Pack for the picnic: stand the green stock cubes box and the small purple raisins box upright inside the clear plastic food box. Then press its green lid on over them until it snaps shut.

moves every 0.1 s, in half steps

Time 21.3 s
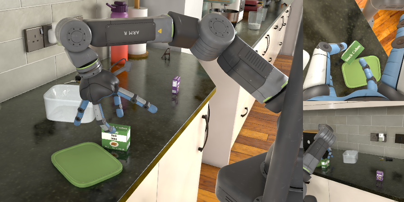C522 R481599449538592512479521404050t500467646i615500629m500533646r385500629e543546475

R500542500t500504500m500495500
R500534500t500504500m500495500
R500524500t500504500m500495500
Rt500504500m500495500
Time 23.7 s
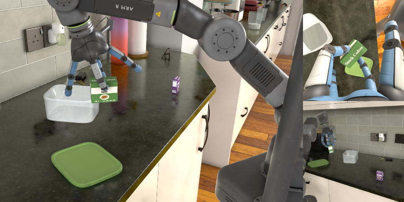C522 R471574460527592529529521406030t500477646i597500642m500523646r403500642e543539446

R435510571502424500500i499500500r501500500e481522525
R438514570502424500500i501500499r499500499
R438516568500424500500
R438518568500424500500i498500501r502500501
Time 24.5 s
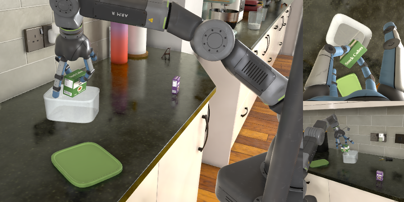C522 R448580485495592539590521462030t500477646i595500643m500523646r405500643e540543457

R431518574500442502500
R446512558500460502500
R467508534500478500500
R484506518500490500500
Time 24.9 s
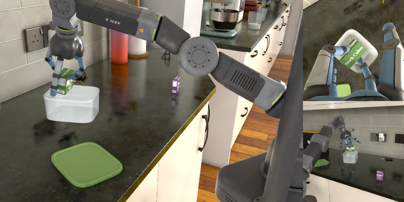C522 R437583496484592536597521490030t500477646i593500644m500523646r407500644e533556462

hold
R499498502
hold
hold
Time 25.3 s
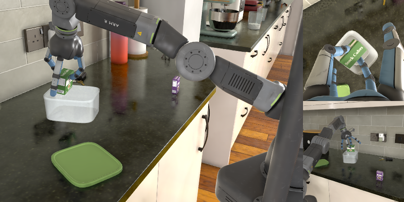C522 R437583497484592536597521491030t500477646i593500644m500523646r407500644e532559462

hold
R498518500
R498536500e528452524
R500558500
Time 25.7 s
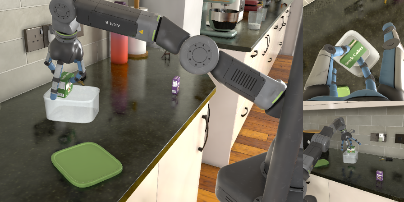C522 R437587497484592536597521490030t500477646i593500644m500523646r407500644e534555463

R501572498
R501576498
R500568498
R500548500
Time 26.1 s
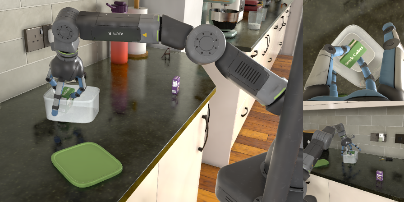C522 R437600497484592536597521491030t500477646i593500644m500523646r407500644e538549467

R500526500
R500510500
hold
R500502500
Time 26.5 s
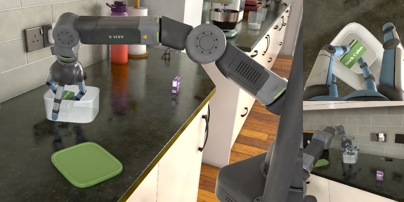C522 R437603497484592536597521491030t500477646i593500644m500523646r407500644e538549468

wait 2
R500504500t500505498m500494498
R500506500t500501500m500498500
Rt500499500m500501500
Rt500499500m500502500
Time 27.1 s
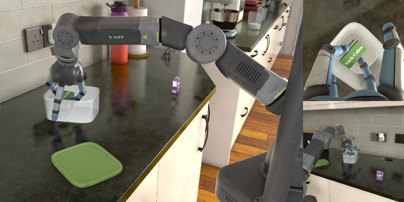C522 R437603497484592536597521491033t500475647i593500644m500523646r407500644e538549468

Rt500499500m500503500
R500498502t500498500m500503500
R502478500t500497499m500504500
R502454500t500497499
